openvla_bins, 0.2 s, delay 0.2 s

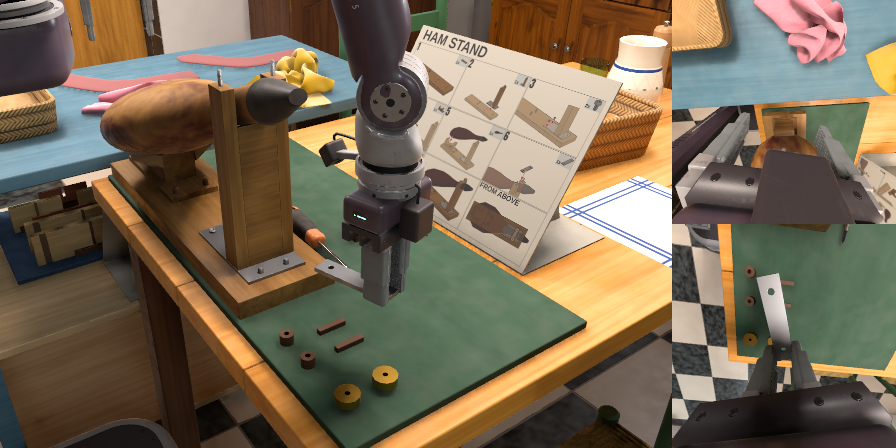R 54 68 734, 0 87 49, 63 -38 68, 23. L -400 -360 1228, 0 87 49, 94 -16 28, 94. Base. Camera 1310, -1 -87 -50

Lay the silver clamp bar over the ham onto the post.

130 102 115 128 102 114 1 128 128 128 128 128 128 254 128 128 128
